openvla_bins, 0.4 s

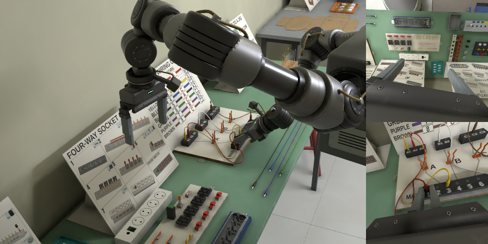R 212 65 1790, -65 42 63, 45 -46 77, 15. L -89 16 1138, 5 87 49, -62 41 -67, 110. Base. Camera 998, -5 -87 -49

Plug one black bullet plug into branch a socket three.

138 111 111 126 128 128 34 128 128 128 128 128 128 255 128 128 128
